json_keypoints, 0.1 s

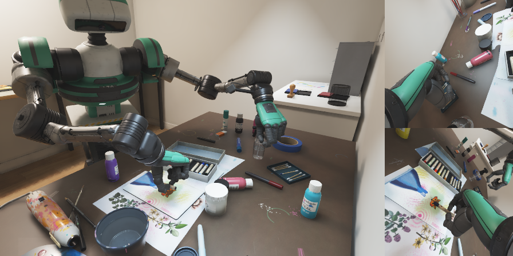R 599 16 47, 13 5 -99, -40 92 0, 0, tips 17 36 106, 19 55 108, 7 45 63, -10 43 56, -22 42 51. L 639 331 102, 1 1 -100, -91 42 0, 1, tips 17 -35 106, 19 -59 108, 7 -44 74, -10 -40 66, -22 -39 60. Base. Camera 1008 -202 406, -76 53 -37, 57 82 0
{"right": {"points": [583.1, 9.0, 165.8, 602.7, 6.4, 47.1, 594.7, 24.7, 47.0], "thumb": [17.5, 35.7, 106.0], "index": [19.2, 54.6, 108.0], "middle": [6.6, 45.2, 62.8], "ring": [-9.7, 43.3, 55.6], "little": [-21.9, 41.9, 51.0]}, "left": {"points": [637.9, 329.9, 221.6, 629.3, 336.0, 101.6, 648.6, 327.0, 101.6], "thumb": [17.3, -35.0, 106.4], "index": [18.8, -58.6, 108.2], "middle": [6.5, -43.9, 74.3], "ring": [-10.0, -39.9, 65.8], "little": [-21.7, -38.9, 59.6]}, "base": [0.0, 0.0, 0.000]}

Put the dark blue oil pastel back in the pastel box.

{"right": {"points": [570.1, 23.0, 170.9, 591.2, 17.1, 52.5, 585.6, 36.3, 52.3], "thumb": [18.4, 41.6, 103.0], "index": [20.1, 49.1, 105.0], "middle": [6.7, 44.5, 62.4], "ring": [-9.8, 42.8, 55.8], "little": [-21.3, 41.1, 51.7]}, "left": {"points": [603.7, 311.6, 235.0, 594.2, 317.8, 115.1, 612.3, 306.9, 114.9], "thumb": [17.4, -35.1, 106.4], "middle": [6.5, -43.9, 74.5], "ring": [-10.1, -39.8, 65.7], "little": [-21.5, -38.8, 59.6]}, "base": [0.0, -0.1, 0.000]}
